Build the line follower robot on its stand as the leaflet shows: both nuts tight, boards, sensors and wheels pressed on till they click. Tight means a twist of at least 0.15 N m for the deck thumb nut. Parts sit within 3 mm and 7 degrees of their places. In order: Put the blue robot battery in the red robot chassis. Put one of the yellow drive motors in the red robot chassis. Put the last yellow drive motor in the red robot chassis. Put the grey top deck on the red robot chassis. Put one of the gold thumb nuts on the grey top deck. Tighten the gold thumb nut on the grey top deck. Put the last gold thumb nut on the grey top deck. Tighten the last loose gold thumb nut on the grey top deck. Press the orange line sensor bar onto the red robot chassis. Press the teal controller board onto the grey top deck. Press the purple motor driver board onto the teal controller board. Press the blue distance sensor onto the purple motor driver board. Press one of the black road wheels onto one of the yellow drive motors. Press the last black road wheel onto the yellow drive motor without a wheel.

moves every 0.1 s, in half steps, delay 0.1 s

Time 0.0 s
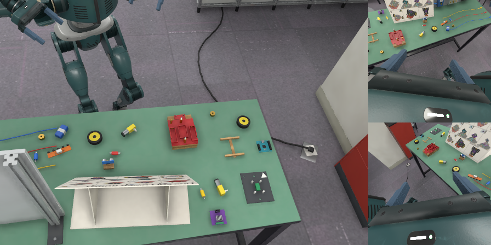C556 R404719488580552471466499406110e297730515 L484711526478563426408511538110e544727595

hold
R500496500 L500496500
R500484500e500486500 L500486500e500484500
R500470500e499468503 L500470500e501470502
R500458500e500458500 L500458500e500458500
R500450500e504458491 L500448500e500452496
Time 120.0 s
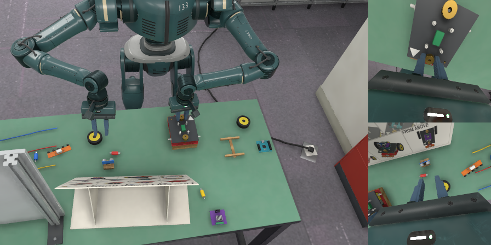C556 R455763408502595468400500492028e387720461 L528784444500600499400500494022e600716463

L500500500500618500500
L500500500500618500500
L500502500500618500500
L500502500500616500500
L500502500500616500500e497478495
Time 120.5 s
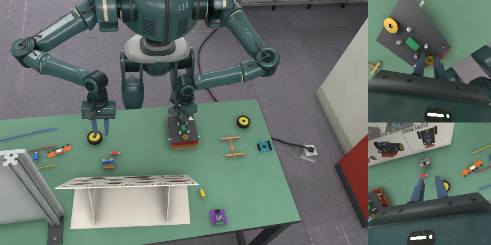C556 R455762408502595468400500492028e387720461 L528784444500600499448501585022e599712462

L500502500500618500500
L500502500500618500500
L502502499500618500500
L502502499500616500500
L500502500501618502500
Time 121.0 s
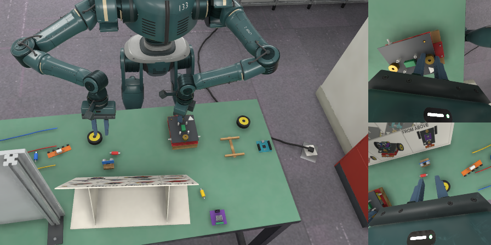C556 R455763408502595468400500492028e387720461 L528784444500600499552501586022e598707461

L500502500502616499500
L500500500500614500500
L499500498500590500500
L499500498500560500500
L499500498500538500500e499490498
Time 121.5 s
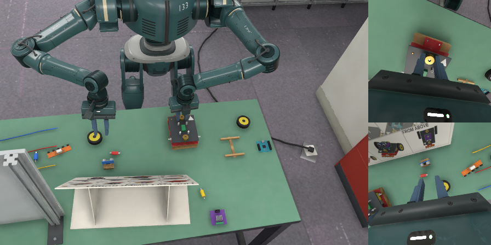C556 R455762408502595468400500492028e387720461 L529785444500600499599500517022e598705460

L498500501500524500500
L498500501500512500500
hold
hold
L498500501501522502500
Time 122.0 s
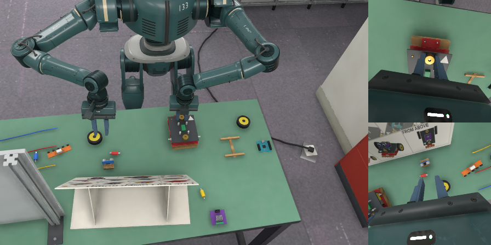C556 R455763408502595468400500492028e387720461 L529785444500600499600500506022e597704460

L498500501501542502500
L499500498500538500500
L499500498500526500500
L499500498500514500500
hold
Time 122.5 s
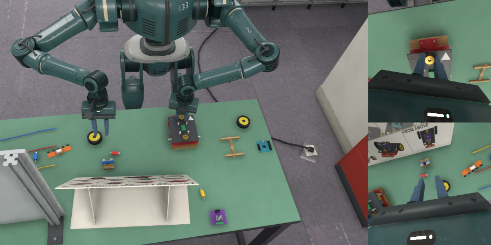C556 R455763408502595468400500492028e387720461 L529785444500600500598500481022e597704460

hold
L500500500500502500514
L500500500500502500506
hold
L500500500
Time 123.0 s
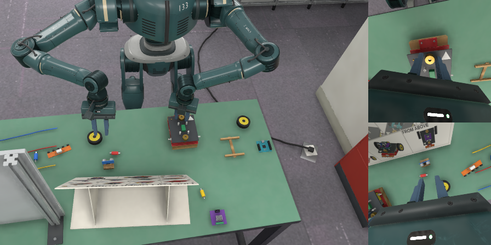C556 R455763408502595468400500492028e387720461 L529785444500600500598500480028e597704460

hold
hold
R484508500499496503509 L500490500
R462516499500490504500 L500480500498498501500
R431528500502486508500 L505466497494486501500
R405540499502480512500 L513458495490472503500
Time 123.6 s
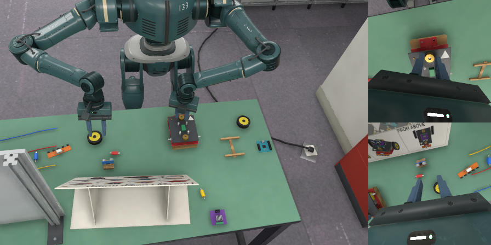C556 R447766407501595468401496486037e383718466 L529781444499600498599500483028e599702461

R389548499503476517500 L526460490483448507500
R383552498504474516500 L539468487478426510500
R386552498508474507500 L545472486478414515500e551490540
R394548501512474498500 L549476486482408517500e556496546
R416538502513478490500 L555480487488402519500e549502546
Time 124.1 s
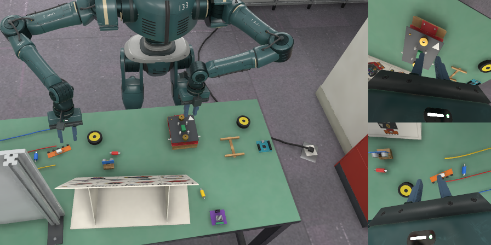C556 R417780407500597475408490463037e374711482 L539772441496598479587514547028e612698470

R444526502513482486500 L556482489493402520500
R469514502508490491500 L558486488498402520500
R489506501504496495500 L559490490498402520500
L560490489498400520500
R500500500 L559490490496404521500e532506544
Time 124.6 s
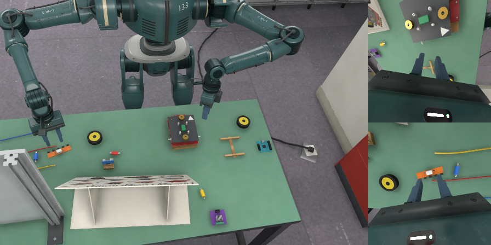C556 R409783408510598481411500454037e373709484 L556767437500596473503527596028e623701482

L558490488495404524500e527500542
L559492490495404524500
L560492489495402524500
L559494490495404524500
L559492490492404523500
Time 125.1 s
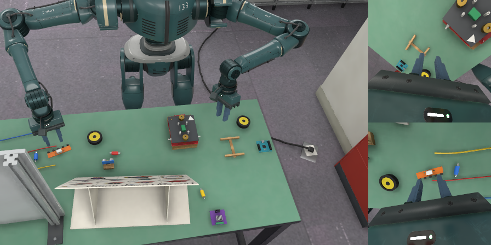C556 R409783408509598481411500455037e373709484 L570765434503595470428523566028e630703494

L559494490494404522500
L557494491495408524500e513500531
L551492492494416522500
L544492493492428518500
L534494495492444514500
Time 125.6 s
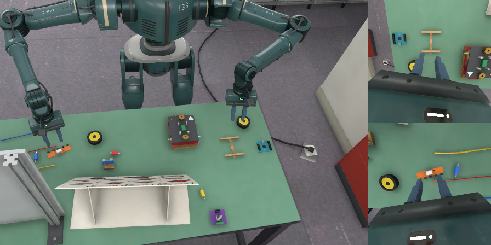C556 R409783408509598481411500455037e373709484 L586763432508595469401504487028e633704502

L520496495496466509500
L510498497499482505500
L503498498498492501500
hold
L500500500500500500500
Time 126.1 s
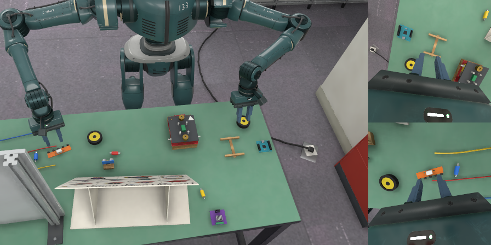C556 R409783408509598481411500455037e373709484 L588763431508594468403500474028e634704504

hold
R500502500
R502514496500498500500
R503530494500496500500
R505544493500496500500 L500500500
R507550492500496500500
R507546492
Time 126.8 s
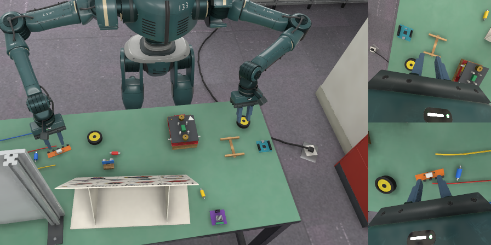C556 R410790406510598482412500452037e375713481 L588763431508594468403500474028e634704504

R503534494
R502518496
R502510499
hold
hold
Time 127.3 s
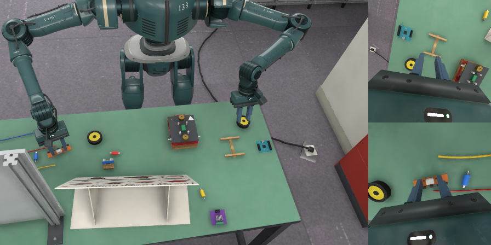C556 R411797405510598482412500452037e376715479 L588763431508594468403500474028e634704504

hold
R500500500500500500463
hold
hold
hold
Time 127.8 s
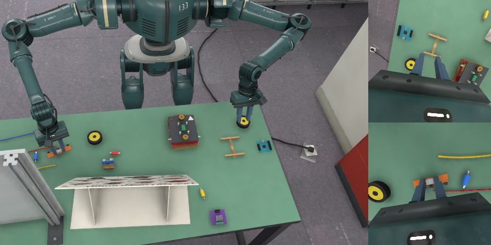C556 R411797405510598482412500452020e376715479 L588763431508594468403500474028e634704504

hold
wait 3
R503488501498500501500
R506474503498502504500
R527452510493504508500
R553436520491506512500
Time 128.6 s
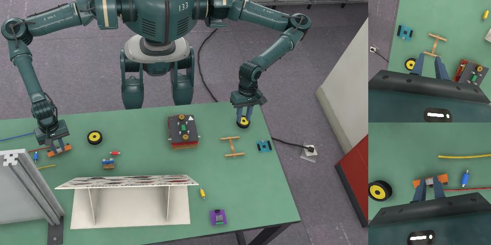C556 R412793406508598480412498453019e375713480 L588763431508594468403500474028e634704504

R580430535489510513500
R602438545490510510500
R616446549496510500500e514514469
R623454554502510492500e524520454
R627460556506508487500
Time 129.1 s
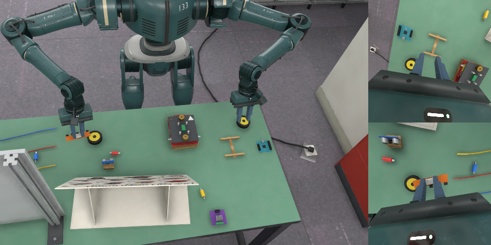C556 R437776416500596472409488461019e378715475 L588763431508594468403500474028e634704504

R629466560509508488500
R628470558507508489500
R628474558507508492500
R628480558505508493500
R628484558503510494500e620542415
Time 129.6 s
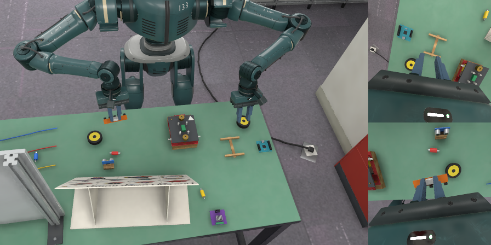C556 R472768432507597478406499467019e397728454 L588763431509594468403500474028e634704504

R628490558503510494500e628528422
R630496557502508492500e631496427
R631508559504508491500e636492443
R626520559504510491500e634496460
R616542553502510496500e630506478
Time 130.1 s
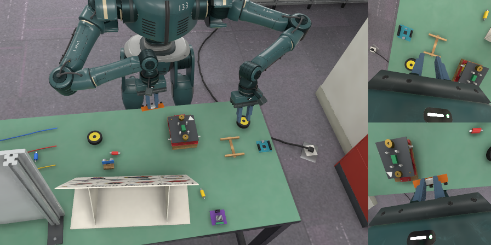C556 R506767448511597480403506476019e433730436 L588762431509594468403500474028e634704504

R598560546502510503500e619522499
R570568534502508508500
R542564522501506509500
R520546511500504507500
R506524503
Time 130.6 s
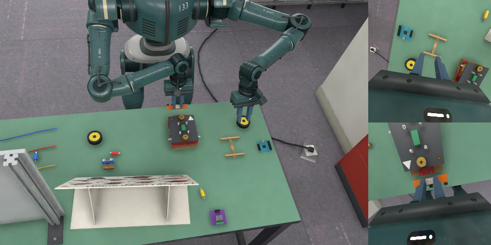C556 R526783457504598480401501483019e455736438 L588763431508594468403500474028e634704504

R500510500
hold
R500500500
hold
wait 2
R503504494498500501500
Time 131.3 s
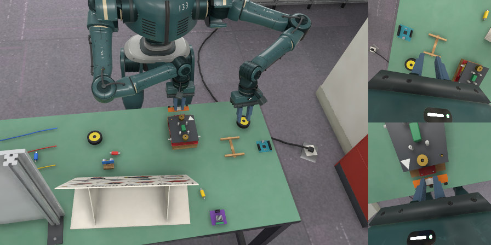C556 R526784457504598480401500483019e455736438 L588763431508594468403500474028e634704504

R505510488
R507514484
R508516482497500499500
R505514488
R502514496
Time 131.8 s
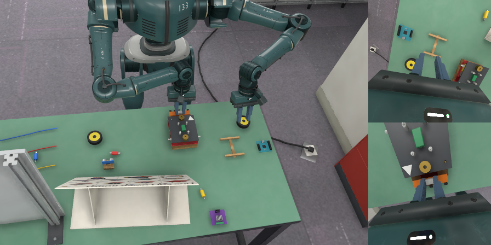C556 R528788453503597478401500483019e456737438 L588763431508594468403500474028e634704504

R499516498
R500516500
R500510500
R500510500
hold
hold
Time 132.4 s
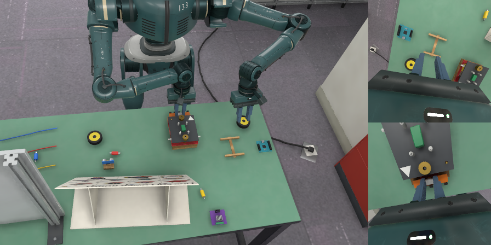C556 R528790453504597478401500483019e455738439 L588763431508594468403500474028e634704504

R500504500
R500500500
hold
R500500500500502500514
R500500500500502500510
R500500500498500501500
hold
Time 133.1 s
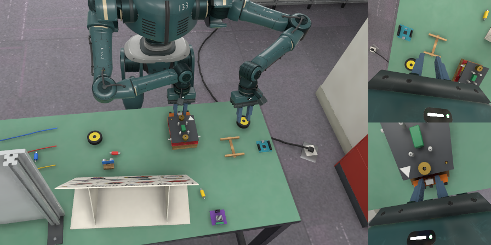C556 R528790453503598478401500484029e455738439 L588763431508594468403500474028e634704504

hold
hold
R501490502 L515510498500502500540
R500478504 L532524496499504498540
R500462507 L558542492501506497540
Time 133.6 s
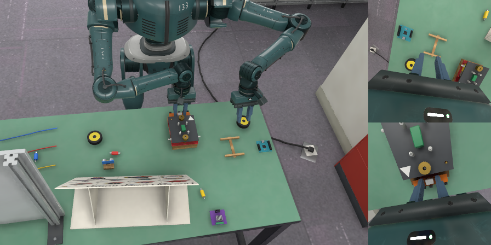C556 R528788454503597478401500484029e456737438 L590764431508594468403500475037e634705506

R494450506501500497500 L581556488500510496500
R479440496501500490500 L593566486498512497500
R461438481501500486500 L596568487497512499500
R435440459500500484500 L579556489497512502500e504502519
R416448442499502487500 L557540491498510504500e502500512
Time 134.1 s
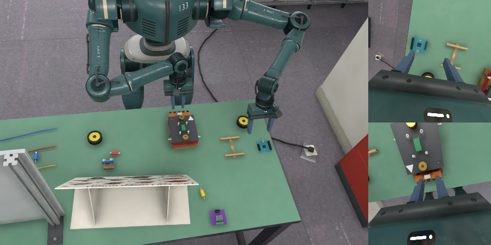C556 R520772450512597478402509484029e443731435 L613781427506594466401501485073e636708513

R398458431497504495500 L533522493497506502500
R392470428495504503500 L513510499
R390480425494504506500 L504502500498500501500
R390486425494504506500 L500500500
R388492426495504507500
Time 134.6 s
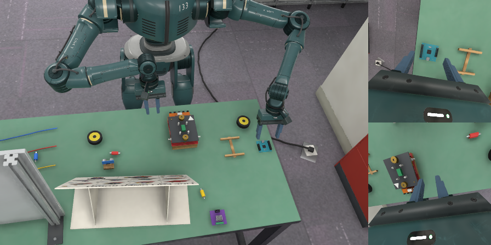C556 R494765433512596474401509486029e410722442 L618784426504593464401500488073e636708514

R387496424493504508500
R387498424495506507500e415468558
R392496428495506507500e428468555
R404494437494504506500
R423494450496502505500
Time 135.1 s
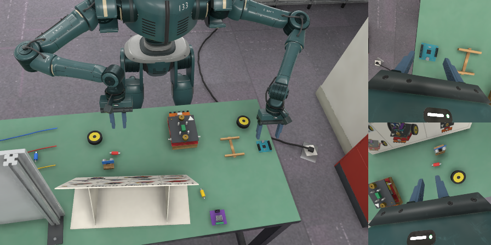C556 R464763414505595469400502490029e389714457 L618784426504593464401500488073e636708514

R449494467498502504500
R473496481
R491498492
hold
hold
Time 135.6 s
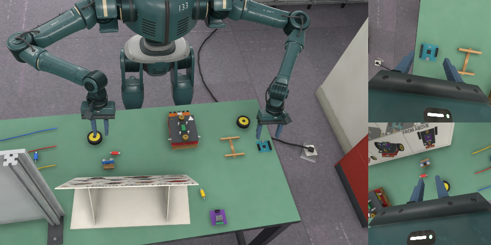C556 R454762407503595468400500491029e386713460 L618784426504593464401500488073e636708514

L500514496500498500500
L502530492
L502544487500498500500
L503546485500496500500
L501542486
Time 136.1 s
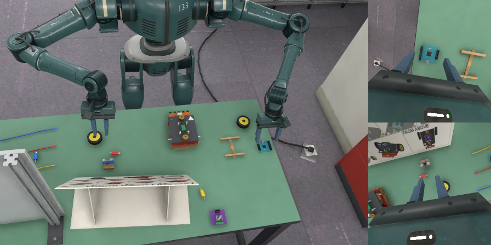C556 R455762407503595467400500491029e386713460 L618791424504593465401500486073e635711509

L503532489
L501518495
L501508497
hold
hold
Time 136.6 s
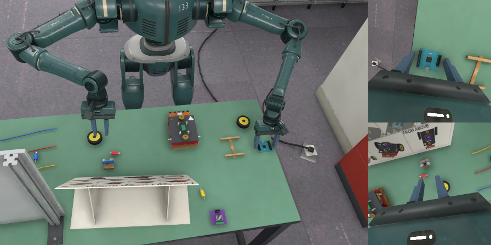C556 R455762407503595467400500491029e386713460 L619797421505593465401500485073e634713507

hold
L500500500500500500460
L500500500500500500460
L500500500500500500460
L500500500500500500460
L500500500500500500490
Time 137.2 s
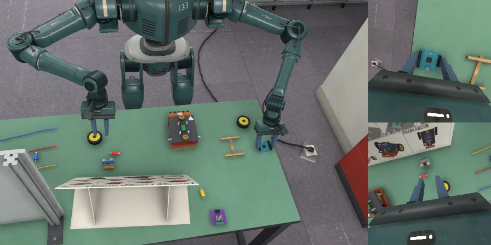C556 R455762407503595467400500491029e386713460 L619797421505593465401500485055e634713507

L500500500500500500490
L500500500500500500490
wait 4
L496490500502500499500
L489476501501500497500
L467458503501498495500
L441442506504498491500
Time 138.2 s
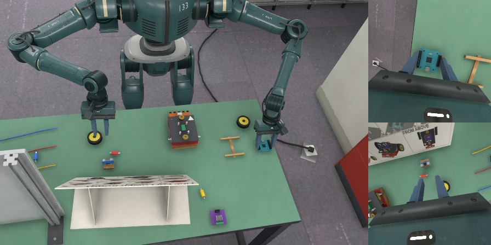C556 R455762407503595468400500491029e386713460 L617793422506594465401501485055e634712507

L411434510505498493500e495478475
L390434510
L378440512502500503500
L372448514502500508500
L367458514501500511500
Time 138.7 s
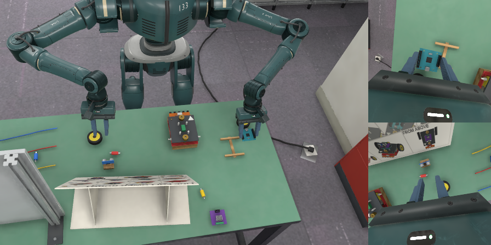C556 R455762407503595467400500491029e386713460 L590777425509594468401504484055e631709498

L365468513500502512500e469496435
L362480512500502512500
L362488512500502512500
L366500512499500505500
L373508513497498499500e418516409
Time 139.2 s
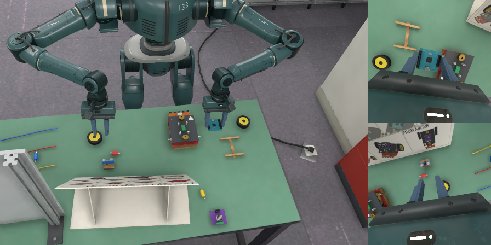C556 R455762407503595467400500491029e386713460 L553770429499595468401494485055e618711477

L396514511496498493500e418514420
L423514507495498491500e427514441
L456510504497500495500e453510467
L480504502498500497500e477500483
L496502500e493500495
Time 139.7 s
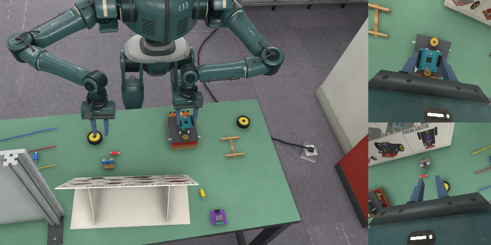C556 R454762407503595467400500491029e386713460 L532774431505593465401499484055e602713464

hold
hold
hold
hold
L499506498
L497512495
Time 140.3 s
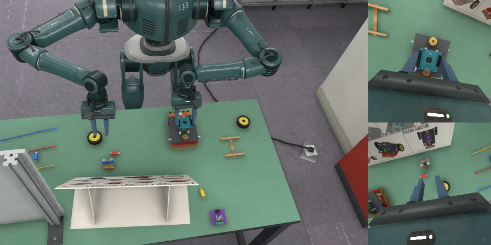C556 R455762407503595467400500491029e386713460 L532774431506593464401500484055e602714464

L496518493
L496522493501500502500
L498520497
L499514498
L500514500
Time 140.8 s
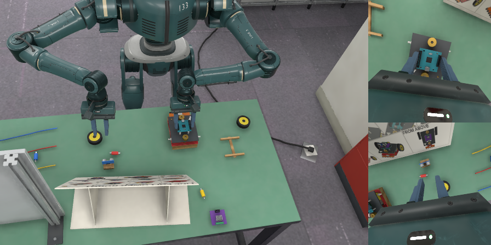C556 R455762407503595467400500491029e386713460 L531779430505593465401499484055e601716463

L500516500
L500512500
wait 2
L500504500
L500500500500500500514
L500500500500500500511
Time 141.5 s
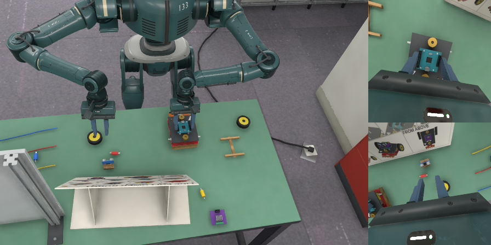C556 R455763407503595467400500491029e386713460 L531780430505593465401499484055e601717463

hold
hold
hold
hold
L499490503
L500480507
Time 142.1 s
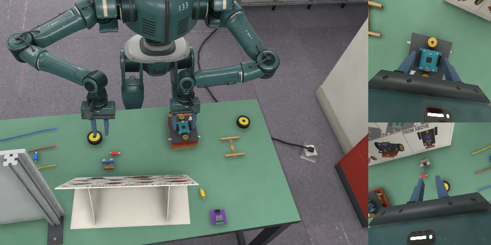C556 R455762407503595467400500491029e386713460 L531780430505593465401499484066e601717463

L499462510
L497450511
L498454508
L499466505
L501482502
